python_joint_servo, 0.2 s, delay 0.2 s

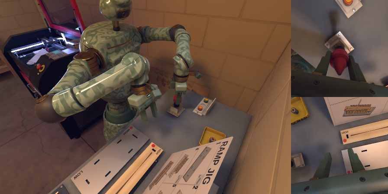R joints 100 66 -69 119 -139 124 18, 487 -321 163, 28 -5 -96, -19 -98 0, 40. L joints 114 -7 -103 67 -102 99 -114, 513 -84 89, -1 -1 -100, 44 -90 0, 40. Torso joints 249. Base. Camera 666 -639 576, -41 65 -64, 87 50 -4
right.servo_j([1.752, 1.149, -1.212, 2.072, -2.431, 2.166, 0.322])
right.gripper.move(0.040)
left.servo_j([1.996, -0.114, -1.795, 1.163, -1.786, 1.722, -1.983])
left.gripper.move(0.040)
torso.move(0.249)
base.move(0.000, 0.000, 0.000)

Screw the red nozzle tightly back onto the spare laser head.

right.servo_j([1.752, 1.150, -1.212, 2.071, -2.431, 2.166, 0.322])
left.servo_j([2.005, -0.112, -1.806, 1.172, -1.770, 1.699, -2.253])
left.gripper.move(0.030)
